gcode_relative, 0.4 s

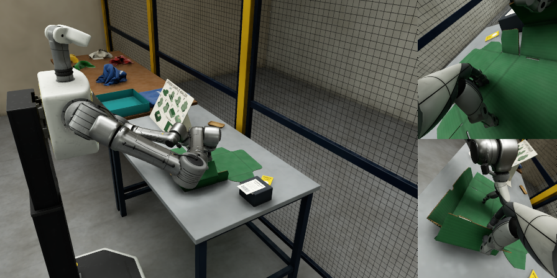R 602 -88 119, -3 -16 -99, 22 96 -16, 0, tips 18 38 122, 20 55 121, 7 48 68, -11 46 61. L 648 81 17, -2 -7 -100, -92 38 0, 84, tips 10 -1 134, 25 -101 136, 6 -102 133, -11 -103 131. Base. Camera -29 -1387 1063, 39 79 -48, 90 -44 2

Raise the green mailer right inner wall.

T1 G91 G1 X-0.7 Y60.9 Z-4.0
T1 M100 (thumb) 0.0 -0.3 -0.4
T1 M100 (index) 0.4 -1.2 -1.3
T2 G91 G1 X0.0 Y0.5 Z0.0 A0.0 B0.0 C0.0 S84.0
